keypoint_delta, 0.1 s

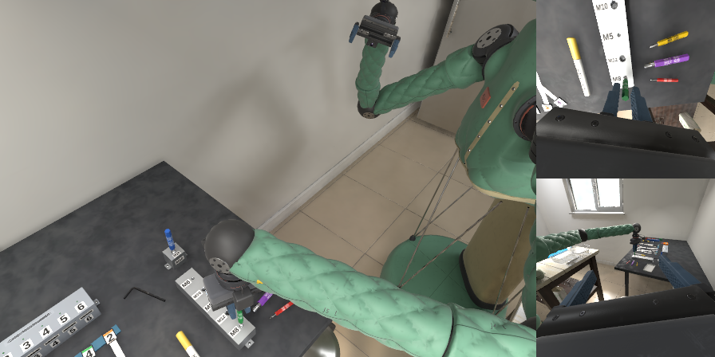R 296 433 1033, -36 7 -93, -92 -22 34, 110. L -62 699 367, 0 100 0, 90 0 43, 20. Camera 798, 0 68 74, 100 1 0

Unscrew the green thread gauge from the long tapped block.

R500500500500500500500500500 L501500500503500481496500519
